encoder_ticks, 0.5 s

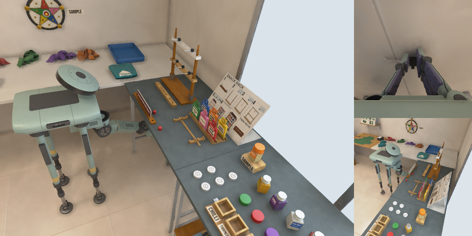R joints -15 69 126 50 97 59 49, 793 -26 23, 1 25 -97, -100 9 1, 17. Torso joints 218. Base. Camera 86 -1321 1772, 39 68 -62, 90 -43 9
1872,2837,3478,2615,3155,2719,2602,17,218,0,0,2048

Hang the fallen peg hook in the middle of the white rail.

1837,2890,3483,2713,3161,2743,2560,0,218,0,0,2048
